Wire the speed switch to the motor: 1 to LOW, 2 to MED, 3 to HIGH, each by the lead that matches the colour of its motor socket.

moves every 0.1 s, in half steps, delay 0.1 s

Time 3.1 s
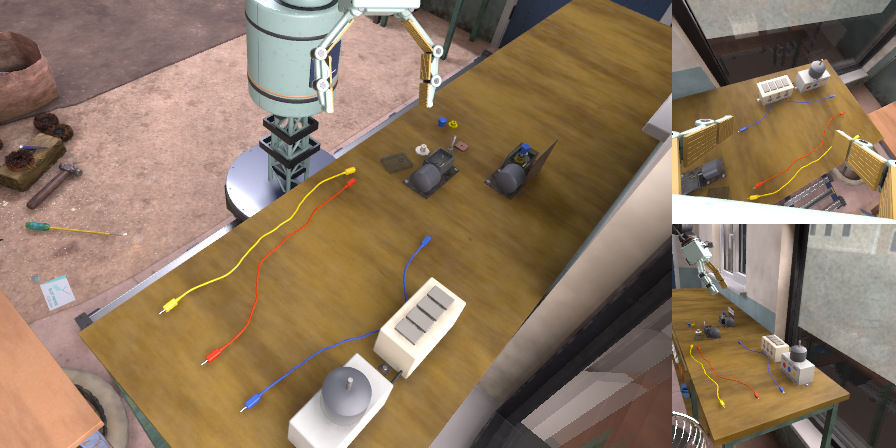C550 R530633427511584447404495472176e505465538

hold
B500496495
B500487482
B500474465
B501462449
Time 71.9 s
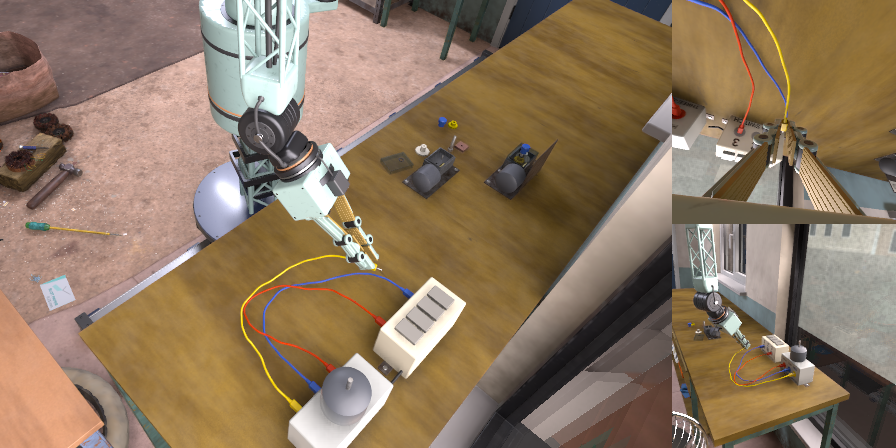C550 R533700395559577477538498592011e482518435

R528514447498538501500
R529514449498534501500
R526514461496524502500
R519510475496514502500
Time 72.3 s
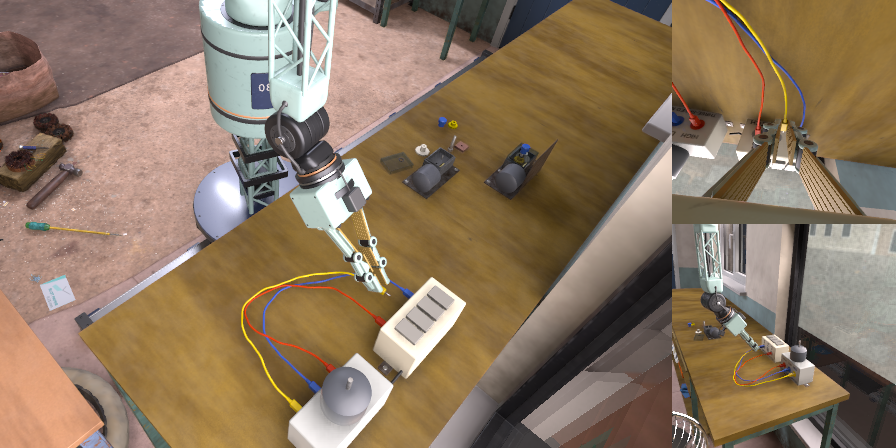C550 R539703383550577461563498578011e493521435

R511504490498508501500
R505502497
hold
hold
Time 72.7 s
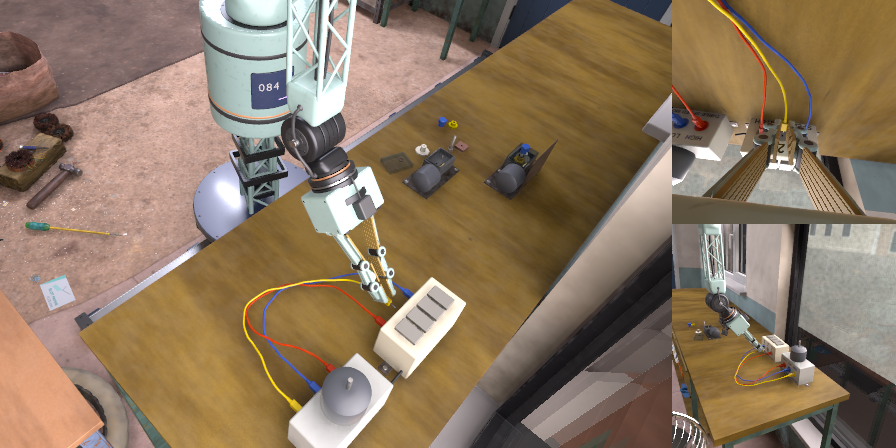C550 R542704379546577457569499573011e497522435

R505500496500498500500
R509500491
R512500488501498502500
R514498487
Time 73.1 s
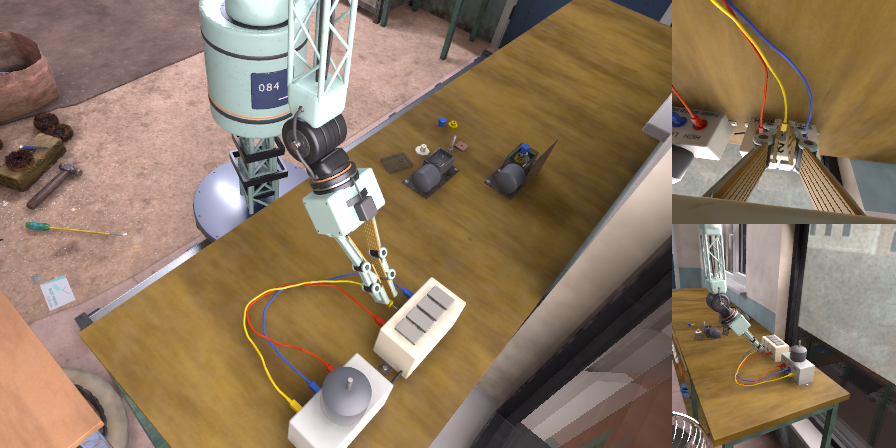C550 R542704379547577457568499573011e498522435

R512498488
R511500490
R511500490
R514500487
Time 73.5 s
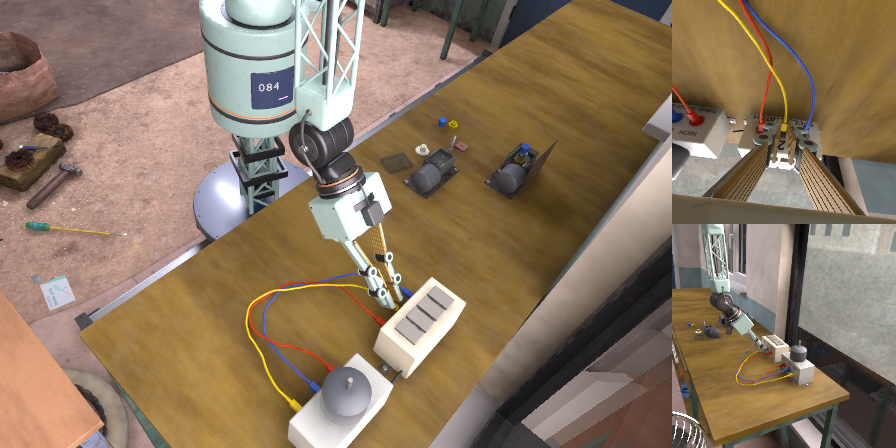C550 R545704376546578458568500574011e499522435

R514500487
R514500487
R517500485
R518500483
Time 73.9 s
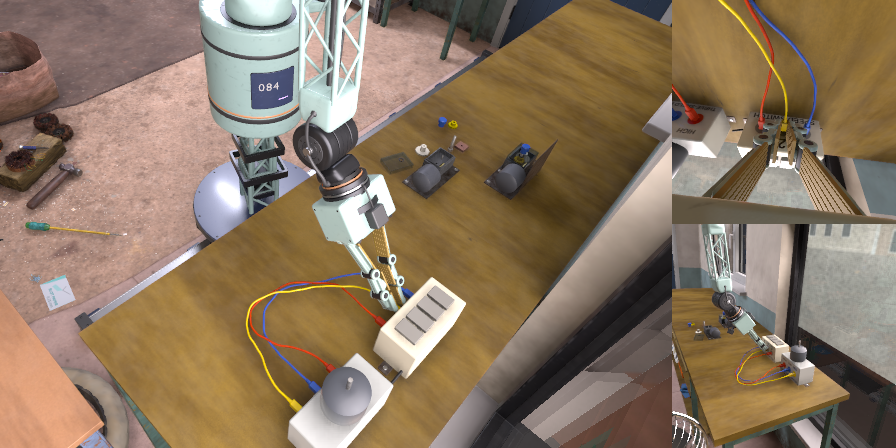C550 R546704375546579459568500574011e500522435

R517500485
hold
hold
R507500492
R503500496
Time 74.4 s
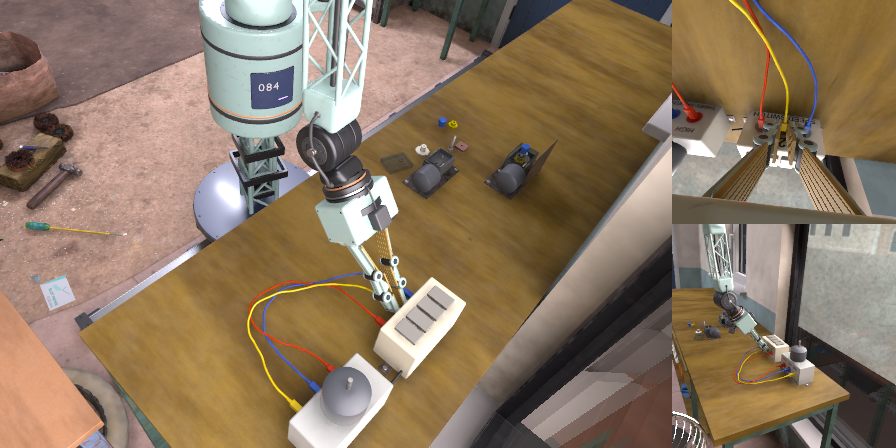C550 R547704374545579459568500573011e501522436

R500500500
R497500504
R497500504499500498500
hold
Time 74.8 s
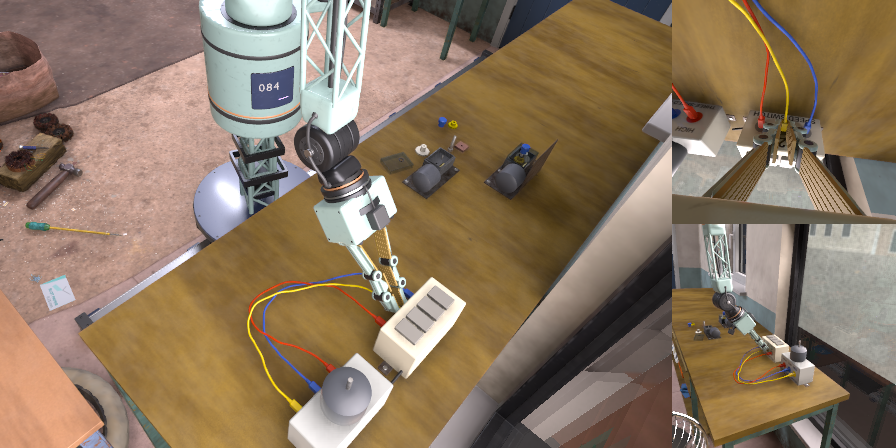C550 R547704374546578458568500574011e501523435

hold
R499498503501500502517
hold
R497500504500500500500
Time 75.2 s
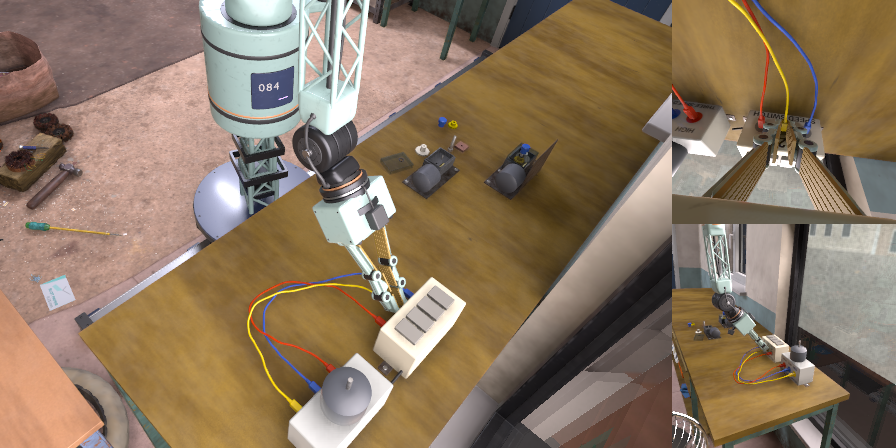C550 R547704374547577457568500574011e501523435

hold
R500500500
hold
R500498500
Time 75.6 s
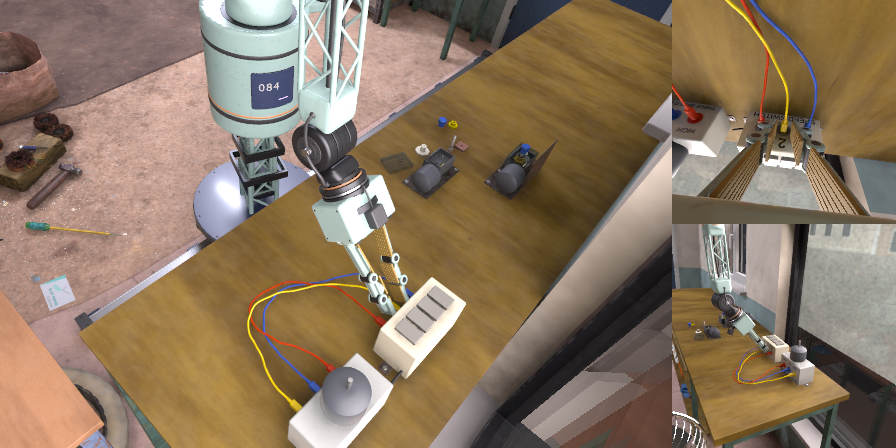C550 R547704375546578457568500573028e500523435

R495492504
R491484509
R483466515504500503500
R477452522505500506500
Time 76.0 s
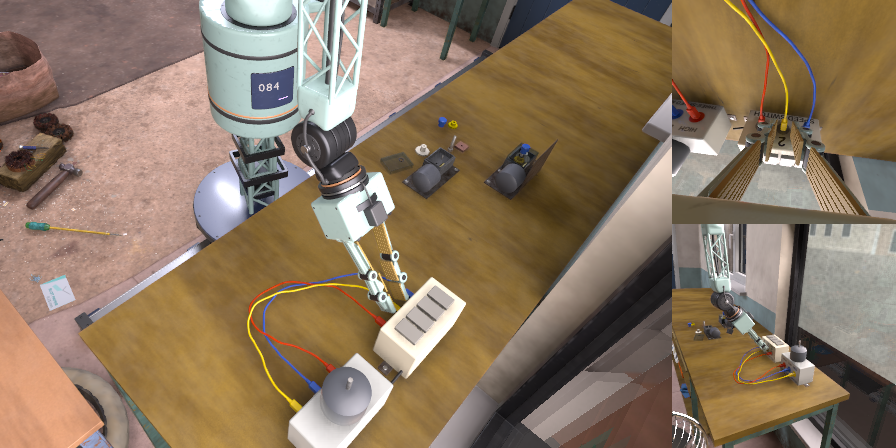C550 R546703376546577457568500573028e500521436

R471434527509500509500
R471428529513500514500
R475432523516500515500
R482442517516500515500
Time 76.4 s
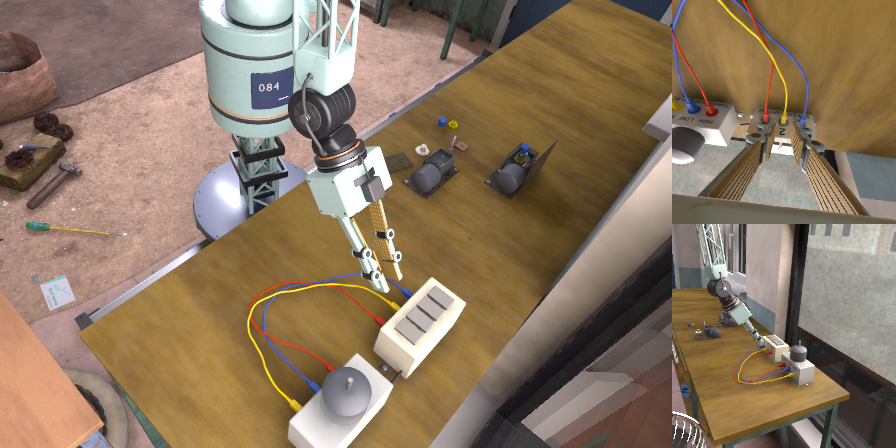C550 R541692380543581460568500573028e496508447

R486462509512500512500
R492476506507500510500
R498490501
hold
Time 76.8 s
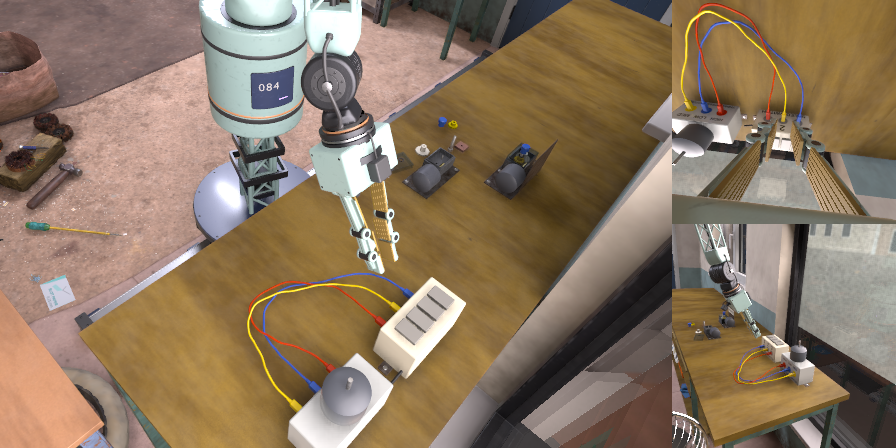C550 R537681383535588468568500573028e495498456

R500500500
hold
hold
hold
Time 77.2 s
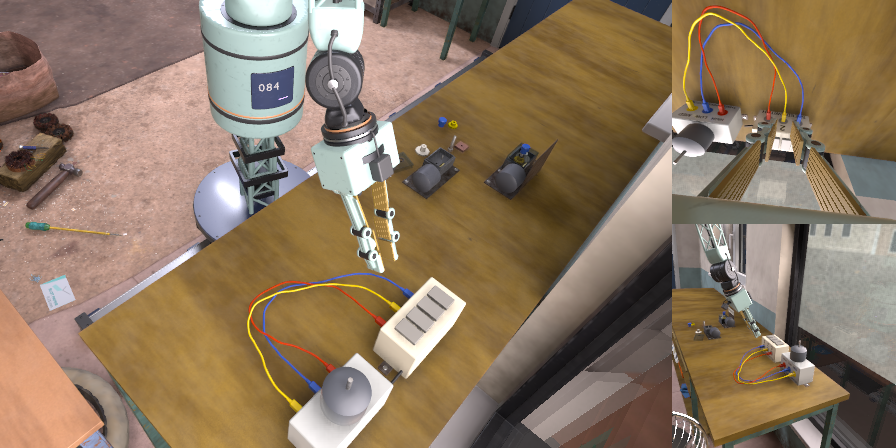C550 R537681383534588468568500573028e495498457

hold
hold
hold
hold
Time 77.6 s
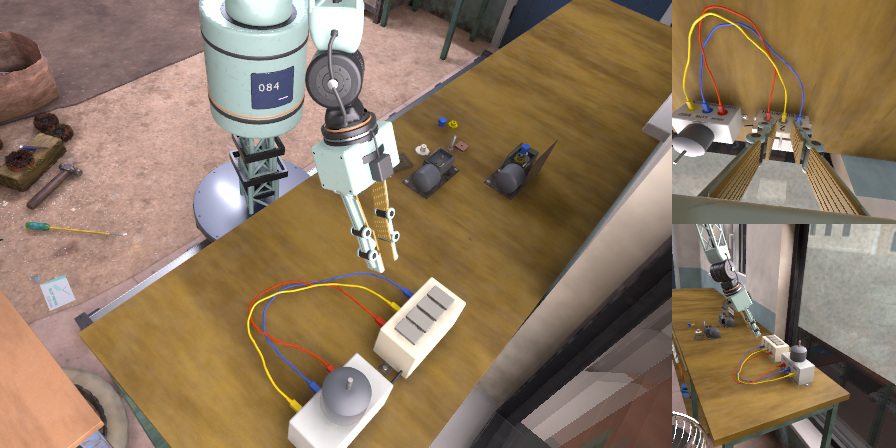C550 R537681383534588468568500573028e495498457

hold
hold
hold
hold
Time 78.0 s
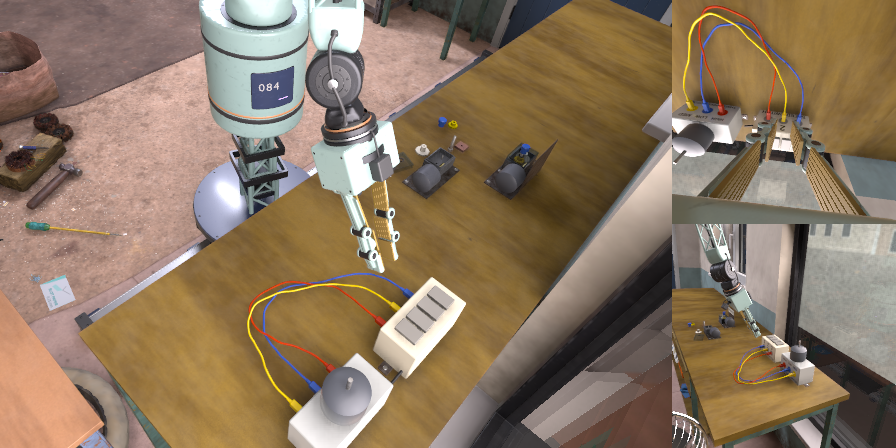C550 R537681383534588468568500573028e495498457

done
